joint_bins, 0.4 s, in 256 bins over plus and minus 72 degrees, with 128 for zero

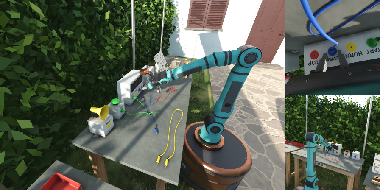R joints -11 -8 125 -32 11 36, 705 97 70, 80 5 -59, -6 100 0, 32. Camera 291 1038 618, 34 -79 -51, -91 -41 1

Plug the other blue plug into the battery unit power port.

123 121 126 168 141 84 75
